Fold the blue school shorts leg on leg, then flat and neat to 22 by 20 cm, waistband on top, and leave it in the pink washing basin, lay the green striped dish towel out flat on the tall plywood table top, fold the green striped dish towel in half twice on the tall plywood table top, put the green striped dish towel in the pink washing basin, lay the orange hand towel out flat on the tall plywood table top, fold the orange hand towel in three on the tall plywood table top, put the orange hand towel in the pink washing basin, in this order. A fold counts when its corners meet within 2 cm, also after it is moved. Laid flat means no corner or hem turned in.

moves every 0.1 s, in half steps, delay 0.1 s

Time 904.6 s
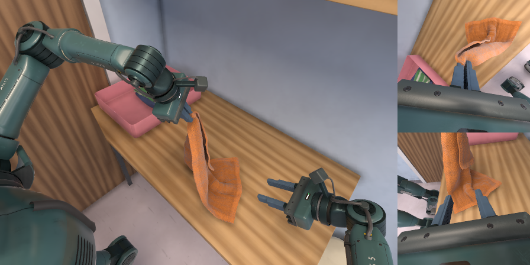C546 R547630322435550558562491578045e544591227 L496598359537588531471543414004e409556376

R500468500e500468500 L500468500e500468500
R500458500e500460500 L500458500e500460500
R500450500e500454500 L500450500e501454498
R500446500e500452500 L500446500e499452497
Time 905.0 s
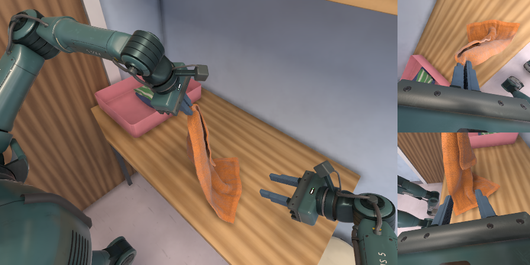C546 R547621322435550558562491578045e544583227 L496589359537587531471543414004e409548375

R500452500e500456500 L498452499e498456499
R500458500e500460500 L500458500e500458500
R500460500e500458500 L500458500e500458500
R500462500e500458500 L500460500e500458500
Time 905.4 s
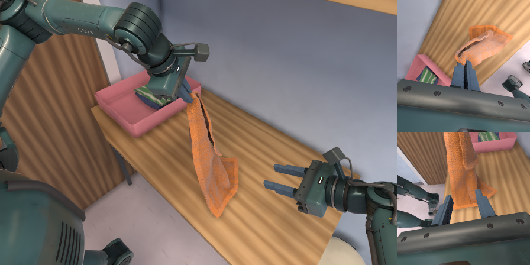C546 R547612322435550558562491578045e544574227 L496579359537588531471543414004e409539375

R500460500e500458500 L500458500e500458500
R500458500e500458500 L500458500e500458500
R500458500e500460500 L500460500e500460500
R500460500e500462500 L500460500e500460500
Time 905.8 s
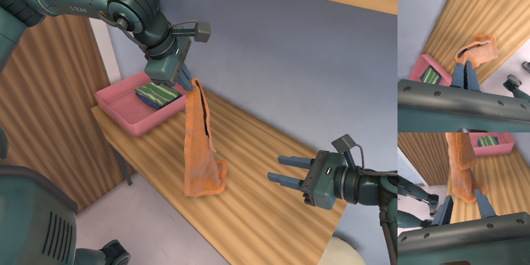C546 R547603322435550558562491578045e544565227 L496570359537588531471543414004e409530375

R500460500e500460500 L500460500e500460500
R500462500e500460500 L500460500e500460500
R500460500e500460500 L500460500e500460500
R500462500e500460500 L500460500e500460500
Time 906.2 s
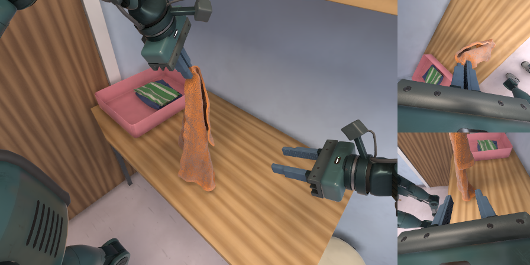C546 R547595322435550558562491578045e544557227 L496562359537588531471543414004e409522375

R500460500e500460500 L500460500e500460500
R500462500e500460500 L500462500e500460500
R500468500e500462500 L500468500e501462503
R500480500e500472500 L500480500e501472503
